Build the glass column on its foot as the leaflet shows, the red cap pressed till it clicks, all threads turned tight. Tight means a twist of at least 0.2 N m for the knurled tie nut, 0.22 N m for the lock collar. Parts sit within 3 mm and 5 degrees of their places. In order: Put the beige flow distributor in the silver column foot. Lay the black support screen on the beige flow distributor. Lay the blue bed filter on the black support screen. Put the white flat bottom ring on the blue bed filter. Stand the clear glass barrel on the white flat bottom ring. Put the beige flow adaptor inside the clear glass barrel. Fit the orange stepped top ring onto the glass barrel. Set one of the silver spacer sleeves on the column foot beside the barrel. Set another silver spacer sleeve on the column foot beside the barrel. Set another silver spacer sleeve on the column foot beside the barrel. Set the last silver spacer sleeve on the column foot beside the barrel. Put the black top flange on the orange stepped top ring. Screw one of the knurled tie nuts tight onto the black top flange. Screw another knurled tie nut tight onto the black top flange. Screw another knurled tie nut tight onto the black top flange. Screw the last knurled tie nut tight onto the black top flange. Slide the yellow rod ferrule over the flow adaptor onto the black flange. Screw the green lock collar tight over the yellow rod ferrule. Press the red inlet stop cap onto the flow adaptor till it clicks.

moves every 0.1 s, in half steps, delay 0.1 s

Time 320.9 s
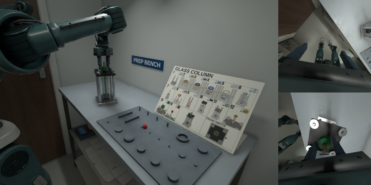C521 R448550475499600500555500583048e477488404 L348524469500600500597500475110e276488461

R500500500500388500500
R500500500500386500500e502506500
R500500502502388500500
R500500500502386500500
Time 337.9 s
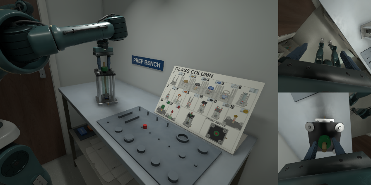C521 R448550475500600501425500433049e478495405 L348524469500600500597500475110e276488461

R502500500500390500500
R500500500502388500500
R500500500500390500500
R500500500500388500500
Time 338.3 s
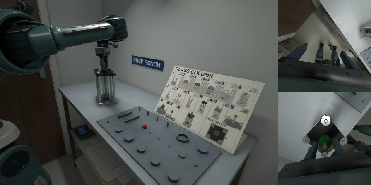C521 R448549475499600501496501400049e479496405 L348524469500600500597500475110e276488461

R500500502500388500500
R500500500500388500500
R500500500500390500500e500500500
R500500500500400500500
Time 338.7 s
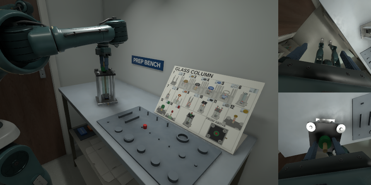C521 R448550475499600501569501428049e479498405 L348524469500600500597500475110e276488461

R500500500500438500500
R500500500500478500500
R500500500
R500500500500500500460
